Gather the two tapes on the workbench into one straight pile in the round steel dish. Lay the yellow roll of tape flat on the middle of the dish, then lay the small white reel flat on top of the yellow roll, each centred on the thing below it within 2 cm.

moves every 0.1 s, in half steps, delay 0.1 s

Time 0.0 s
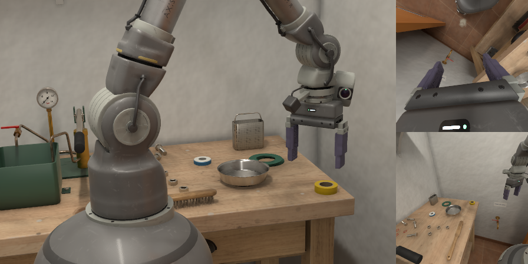C516 R555604536500600500417500556094e499486515

hold
R503502510
R507506529500502500500
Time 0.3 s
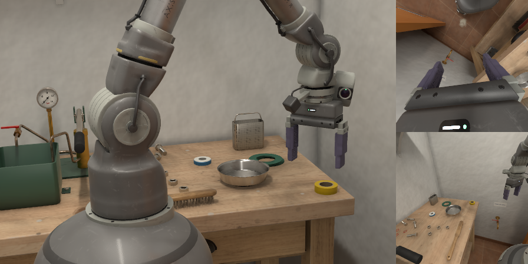C516 R555604536500600500417500556094e499486515

R514512560502504498500
R523518593502506498500
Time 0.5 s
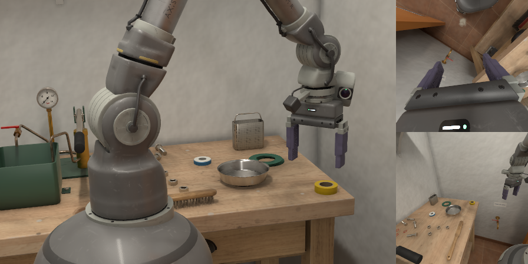C516 R556605540500600500418500557094e501487517

R529524615504506496500
R532528626504506496500
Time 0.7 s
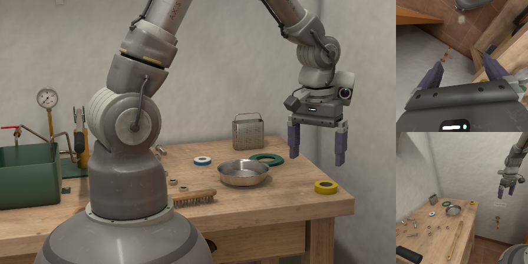C516 R559607549501600501419500558094e504490522

R532530628504506496500
R532530628504506496500
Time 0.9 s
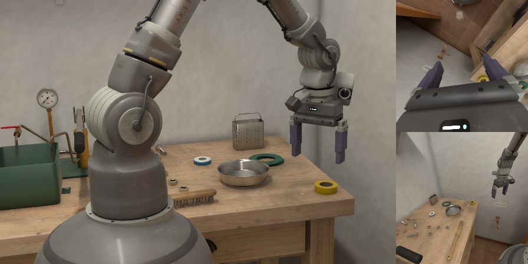C516 R561610560501600502420500560094e507493528

R532532628504506496500
R532534628504508496500
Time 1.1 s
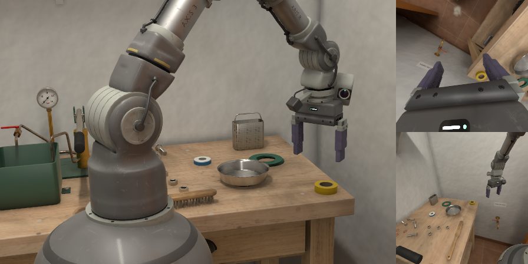C516 R564612571502600503421500561094e510498534

R532536626504508496500
R532538626504508496500
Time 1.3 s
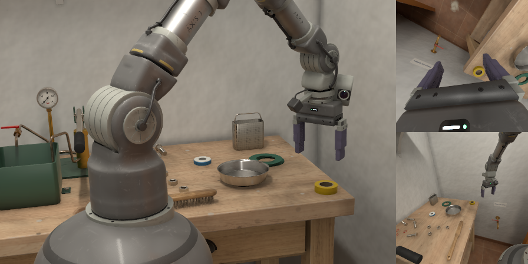C516 R567616582503600503423500563094e513503541

R532542624504506496500
R532544624504506496500
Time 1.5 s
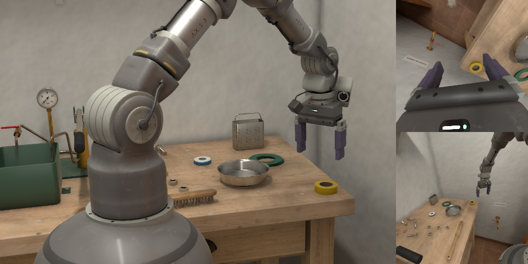C516 R570619593503600504424500565094e515510547

R531550619505506494500
R531556613505506494500
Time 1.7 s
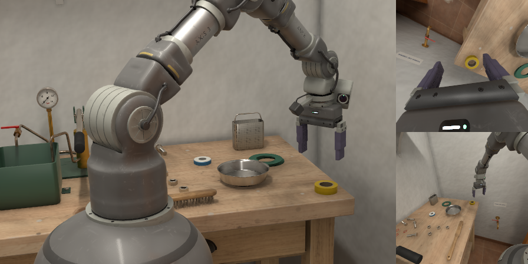C516 R572623604504600505425500566094e517518553

R527560599504506496500
R524564581504506496500
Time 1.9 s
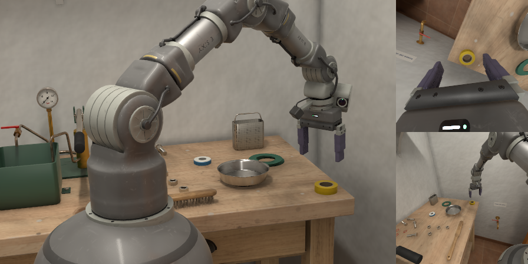C516 R575628613506600505426500568094e519527559

R519558558504506496500
R513550535504504496500
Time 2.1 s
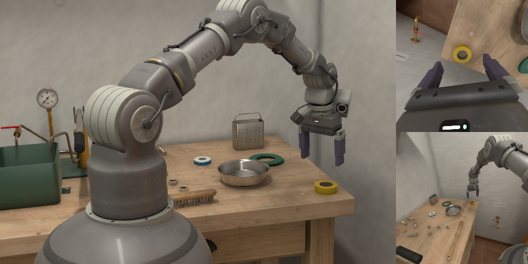C516 R576634619506600506427500569094e520535563

R506534519
R503518506
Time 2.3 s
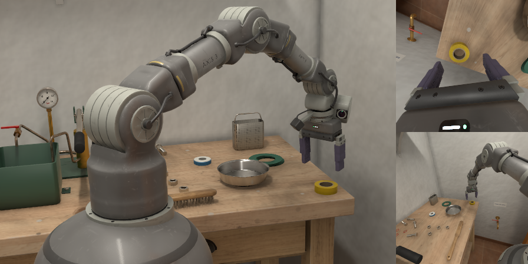C516 R577638621507600507428500569094e521538564

hold
hold
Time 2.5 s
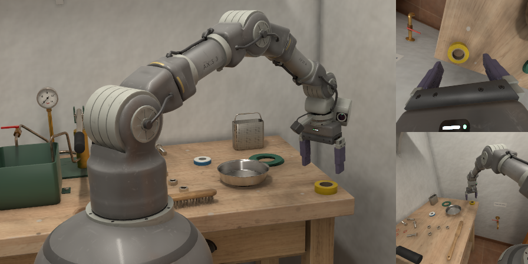C516 R577638621507599507428500569094e521539564

hold
hold
R502520496
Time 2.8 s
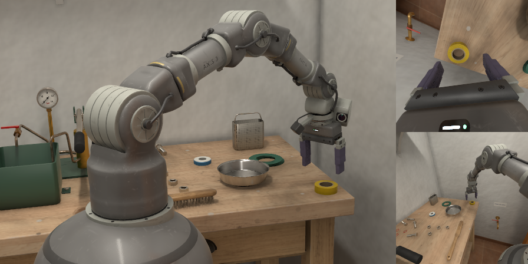C516 R577638621507599507428500569094e521539564

R507542493
R511564491
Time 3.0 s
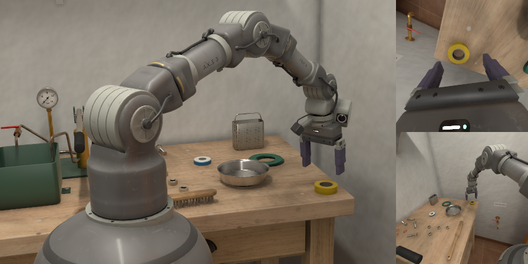C516 R578641621507599507428500569094e521541564

R513568493
R509556495
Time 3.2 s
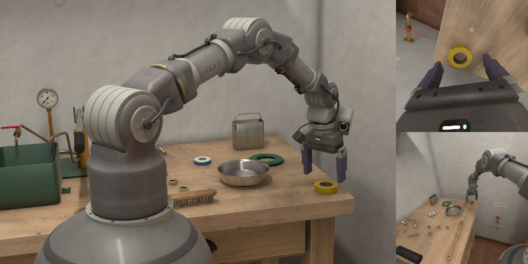C516 R579647620507599507428500569094e523545565

R504538496500500500461
R502520498
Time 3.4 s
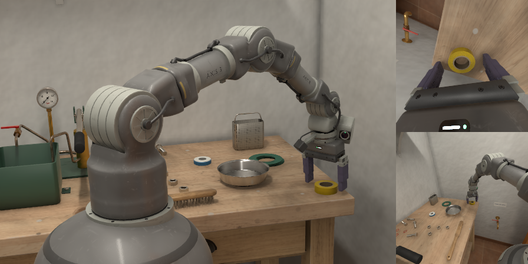C516 R579651620507599507428500569094e524548565

hold
hold
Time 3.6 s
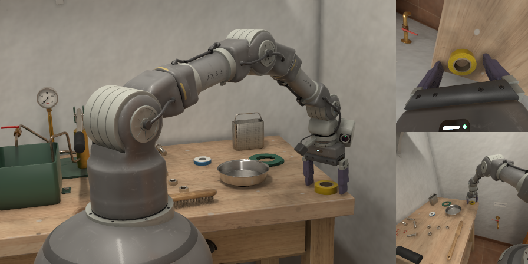C516 R580653620507599507428500569084e524549565

R500500500
hold
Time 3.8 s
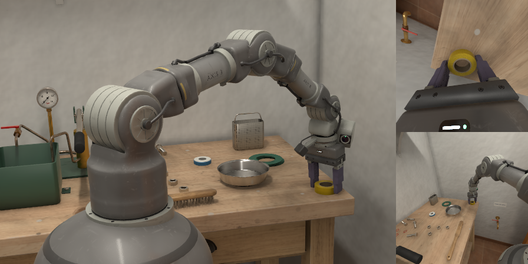C516 R580653620507599507428500569061e524550565

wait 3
R498480500500498500490
R496460502500494500500
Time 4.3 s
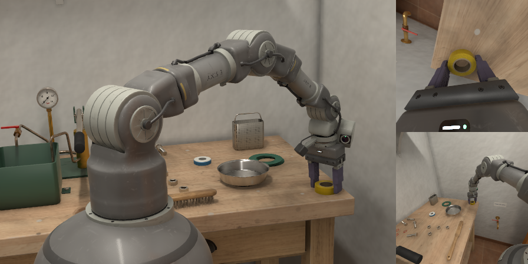C516 R580653620507599507428500569061e524549565

R487434505500490500500
R475424510500488500500
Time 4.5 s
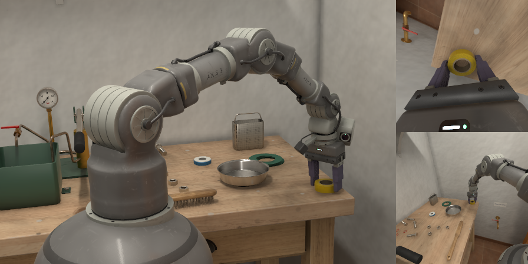C516 R579649620507599507427500568061e523545564

R452426522500486500500
R429438531500486500500
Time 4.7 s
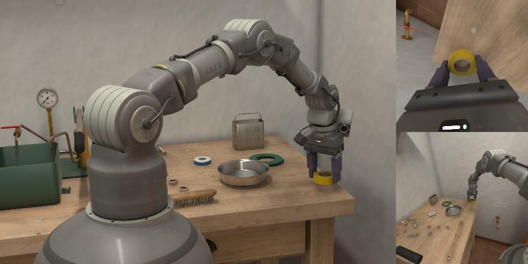C516 R577642621507599508424500565061e521539564

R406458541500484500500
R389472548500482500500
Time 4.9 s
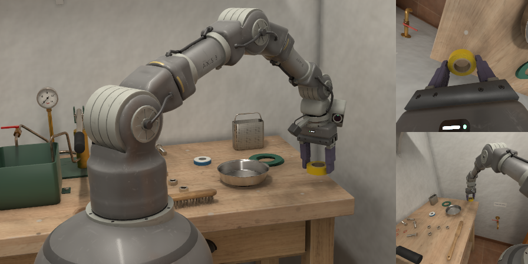C516 R571637624507599508421500562061e517534565

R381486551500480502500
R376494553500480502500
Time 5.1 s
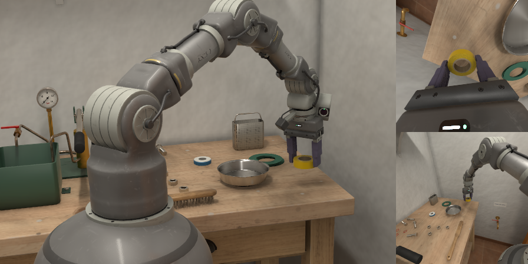C516 R561635628507599509418500557061e512530567

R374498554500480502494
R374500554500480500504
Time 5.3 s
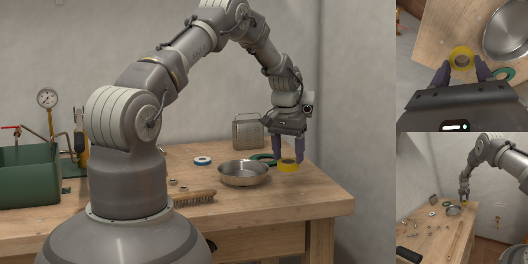C516 R550635632506599509415500552051e507528570

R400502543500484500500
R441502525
